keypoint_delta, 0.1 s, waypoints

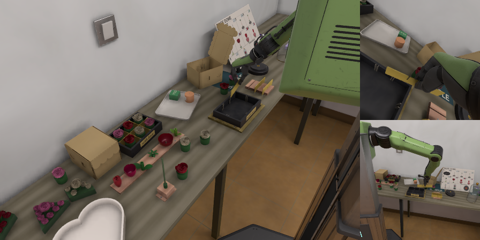R 237 629 1029, 0 100 1, -81 -1 59, 0, tips 15 39 125, 24 50 126, 6 53 125, -10 43 56. Base. Camera 723, -2 63 77, 100 4 0

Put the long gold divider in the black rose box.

R489501433492500503493498504t502512496i498493497m500496498r500500500
